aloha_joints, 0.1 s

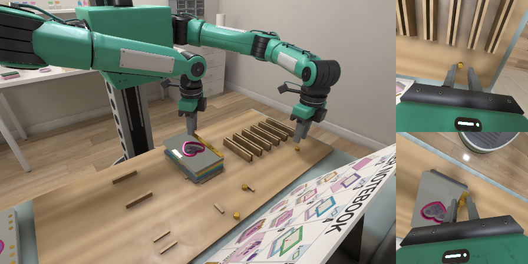R joints 102 19 -107 105 -83 74 -132, 513 -8 75, 0 0 -100, -59 81 0, 22. L joints 82 31 -81 64 82 -91 33, 747 256 59, 0 0 -100, -1 100 0, 27. Torso joints 550. Base. Camera 996 -348 449, -67 50 -55, 60 80 0
[1.434, 0.541, -1.415, 1.121, 1.428, -1.592, 0.581, 0.24, 1.776, 0.329, -1.873, 1.835, -1.446, 1.294, -2.312, 0.20, 0.550, 0.000, 0.000, 0.000]

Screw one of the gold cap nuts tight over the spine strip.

[1.434, 0.541, -1.415, 1.121, 1.428, -1.592, 0.582, 0.24, 1.773, 0.330, -1.869, 1.833, -1.447, 1.298, -2.480, 0.20, 0.550, 0.000, 0.000, 0.000]
